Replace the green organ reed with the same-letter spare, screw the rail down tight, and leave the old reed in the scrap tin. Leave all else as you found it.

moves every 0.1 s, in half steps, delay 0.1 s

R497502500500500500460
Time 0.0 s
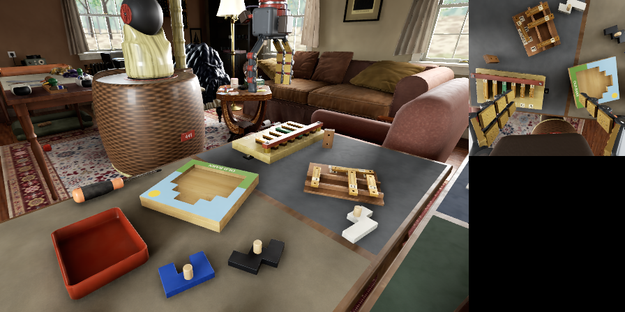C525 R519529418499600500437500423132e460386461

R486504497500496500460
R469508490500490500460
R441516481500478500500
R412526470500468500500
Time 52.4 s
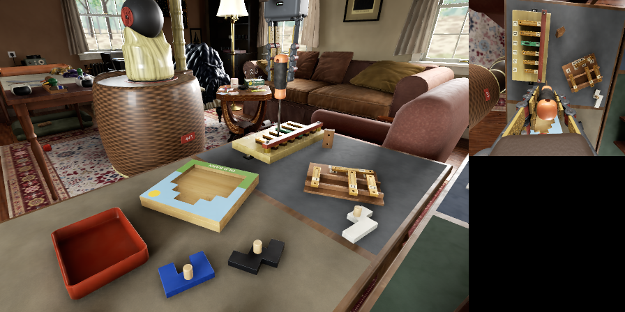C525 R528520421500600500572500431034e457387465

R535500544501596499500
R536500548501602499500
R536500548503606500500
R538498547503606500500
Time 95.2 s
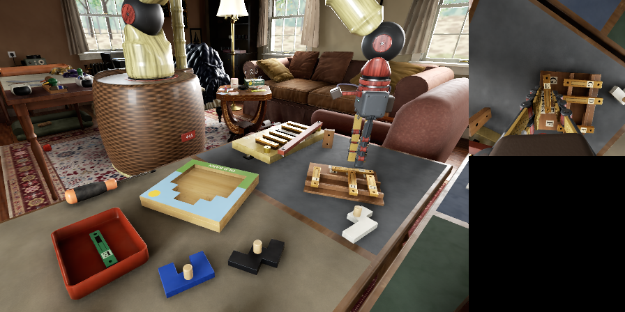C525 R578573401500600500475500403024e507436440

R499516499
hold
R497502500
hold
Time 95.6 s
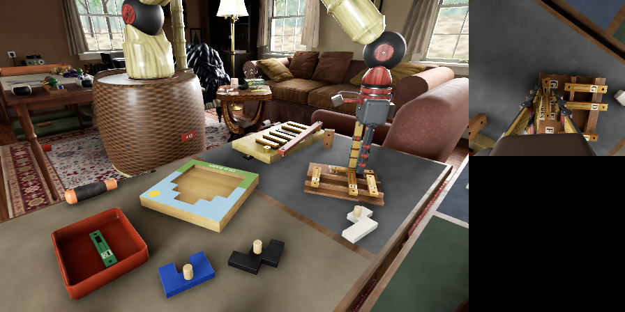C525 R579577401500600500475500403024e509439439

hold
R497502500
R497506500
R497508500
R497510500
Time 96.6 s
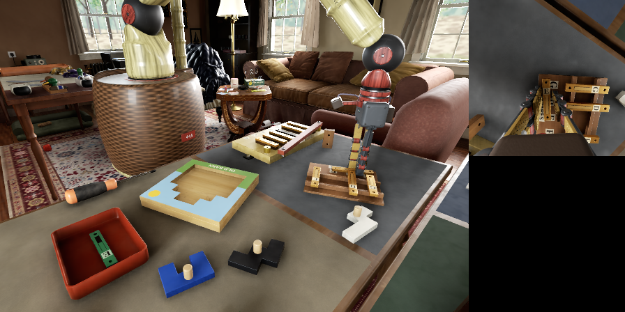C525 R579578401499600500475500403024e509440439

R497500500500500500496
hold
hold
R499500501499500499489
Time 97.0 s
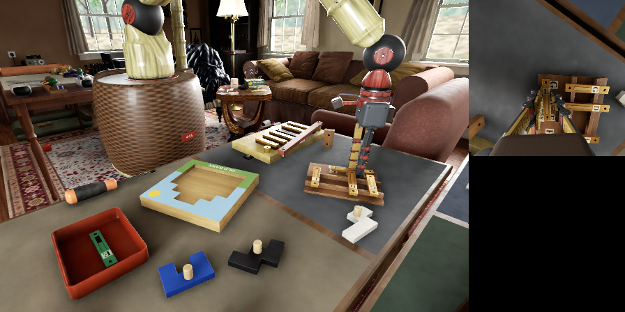C525 R579578401499600500474500403020e509440439

hold
hold
R497500500
hold
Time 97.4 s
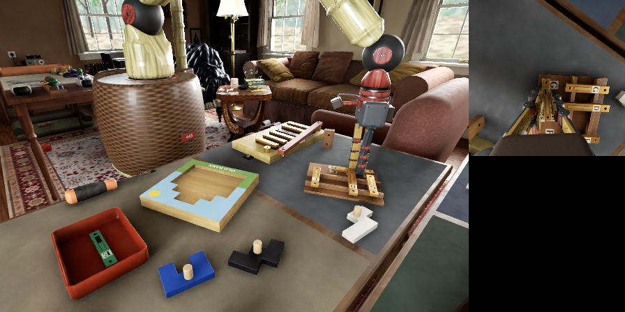C525 R579578401500600500475500403017e509440439

hold
R497494500
R497484500
R497466500
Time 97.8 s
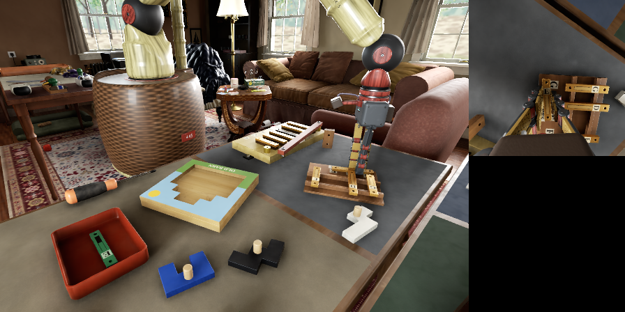C525 R579577401500600500474500403017e509439439

R496448501
R491432511501502499500
R482432525503508500500
R468448551500516500500
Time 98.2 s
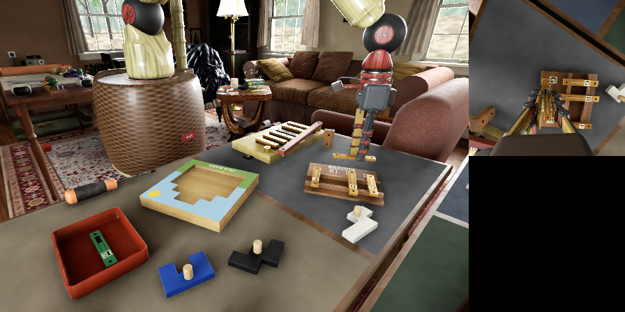C525 R578566402501600500473500404017e506432441

R453468579501522501500
R440486600501528501500
R435492609501532501500
R431498613501534501500
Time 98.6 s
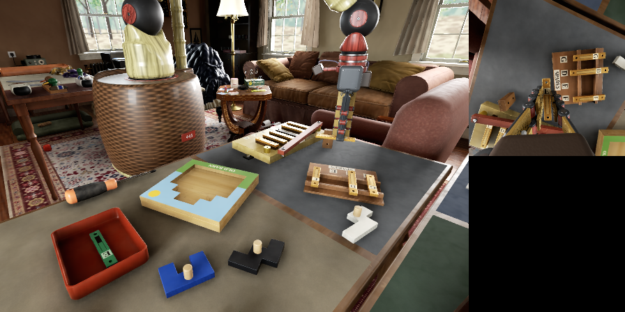C525 R568560419501600500457500410017e499419450

R432496615501534501500
R433496614503534500500
R434498611503534500500
R441508595503530500500
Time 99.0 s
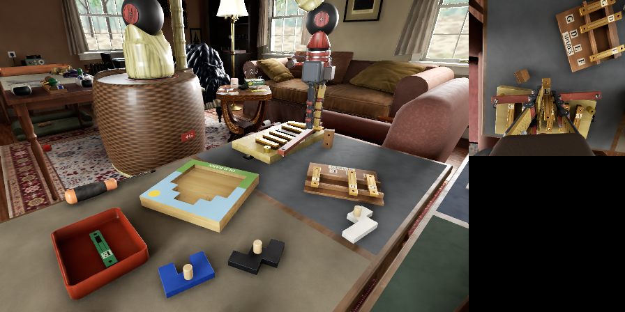C525 R555559443501600499437500423017e492409462

R452518577503522500500
R471532548503514500500
R486542524501508501500
R494540505
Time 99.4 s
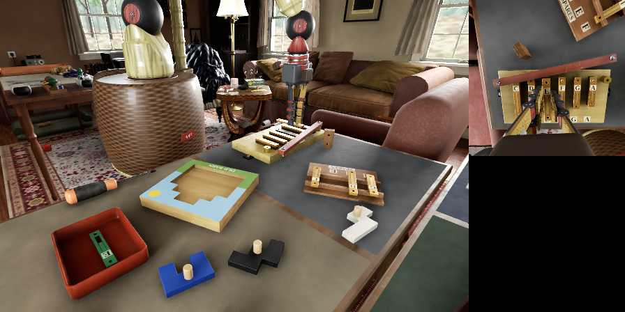C525 R546563457501600500426500433017e489407470

R497528500
R497512500
hold
hold
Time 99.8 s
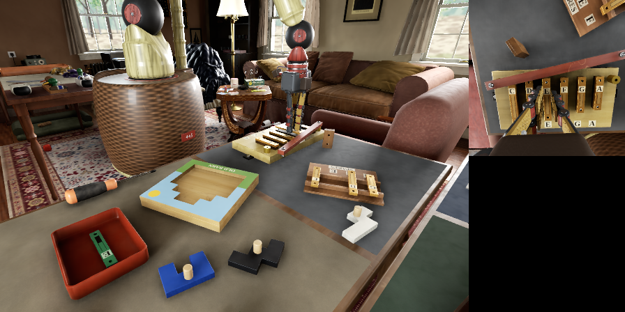C525 R546569457500600500426500433017e492410470

hold
hold
hold
R499500499
hold
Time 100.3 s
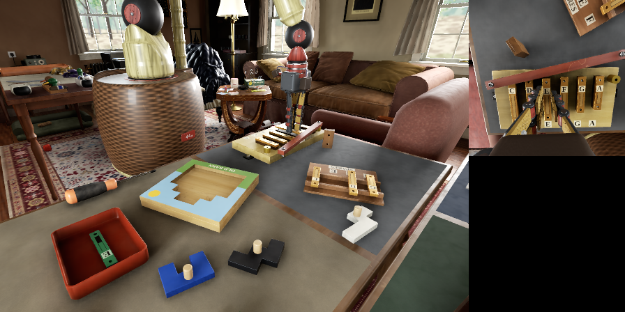C525 R546568457500600500426500433017e492410470

R499500499
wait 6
R499502501
R497504503
hold
hold
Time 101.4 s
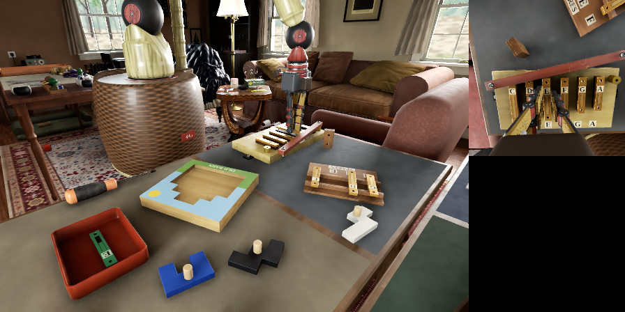C525 R546569457500600500426500433017e492411470

hold
R499500499500502500500
hold
hold
hold
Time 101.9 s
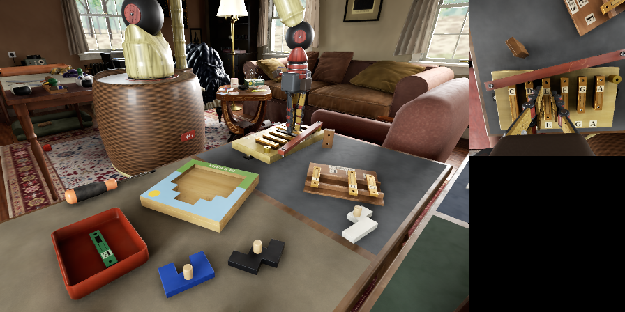C525 R546569457500600500425500434017e493411470

R496502498
R494504500
R496506501
R497506500
R497508500
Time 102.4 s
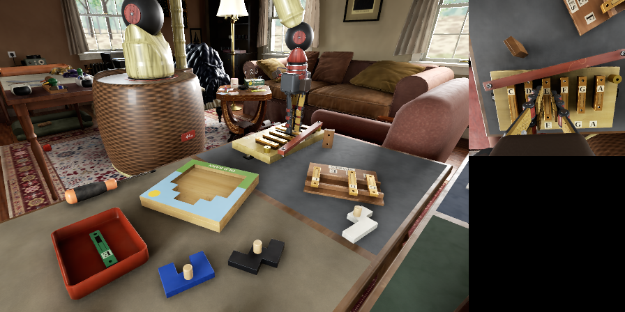C525 R546569457500600500425500434017e493411470

R497510500
R497514500
R497516500
hold
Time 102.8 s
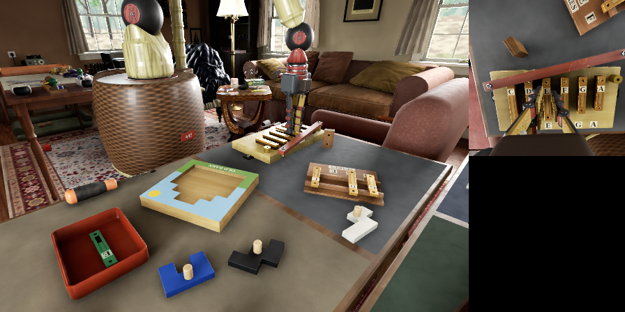C525 R546570457500600500425500434017e493411469

hold
hold
hold
R496506501501500499510
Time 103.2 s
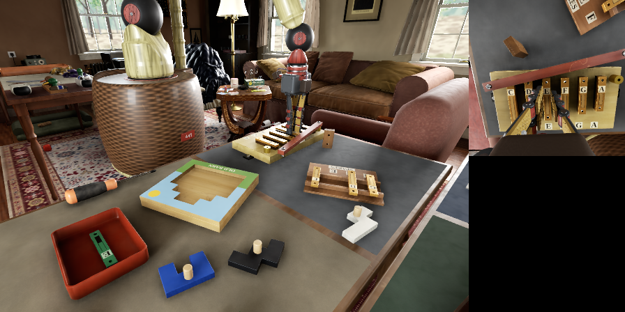C525 R546570457500600500425500434017e494412469

R497500500500500500507
hold
hold
hold
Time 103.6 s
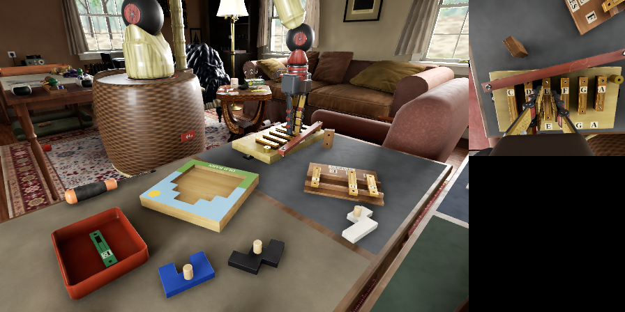C525 R546570457499600500425499434017e493412469

hold
hold
R497500500
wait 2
R497488500
